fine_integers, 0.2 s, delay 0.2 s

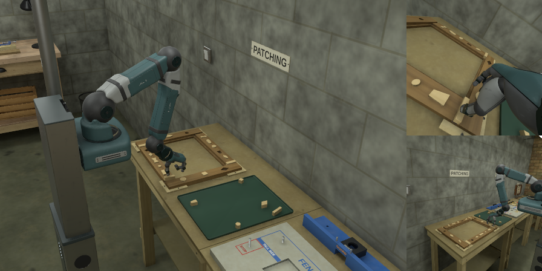R 400 113 56, 1 22 -97, 100 -4 0, 37, tips 15 11 124, 15 82 125, 6 43 74. Base. Camera -255 -1377 1073, 42 78 -46, 88 -47 0
39958,11292,5574,-21469,-20595,-2425,3677,1535,1098,12434,1508,8212,12536,636,4338,7446,0,0,0

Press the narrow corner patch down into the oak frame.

39876,11225,4473,-21443,-20598,-2444,3606,1542,1124,12424,1514,8211,12570,638,4340,7458,0,-1,5
